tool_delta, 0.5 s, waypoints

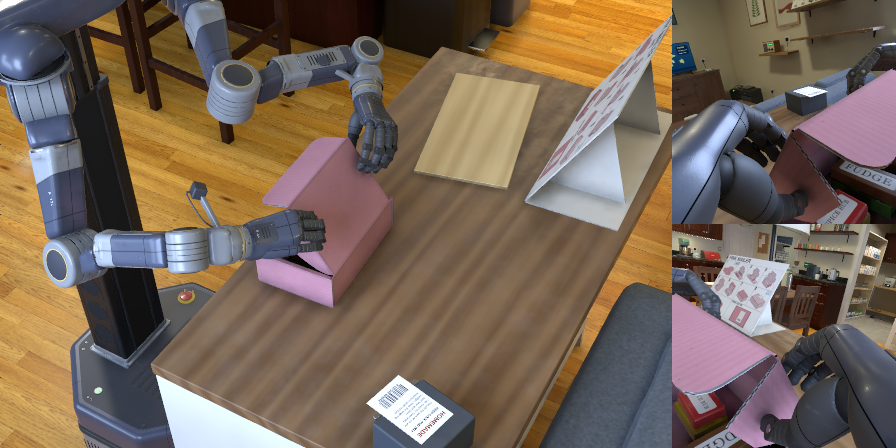R -110 1169 1251, 36 73 58, 89 -45 1, 38, tips 15 20 124, 21 74 126, 4 73 125, -13 74 122, -27 76 109. L -7 1170 1440, -29 73 -62, -47 45 76, 38, tips 16 -20 125, 21 -74 126, 4 -73 126, -12 -74 122, -28 -76 109. Base. Camera 1320, -3 68 74, 100 4 0

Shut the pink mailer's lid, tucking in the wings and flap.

R501499500500500500499t500500500i500500500l500500500 L502500501500500500498t500499499i499502499m500500500r500499500l500500500 B500500500
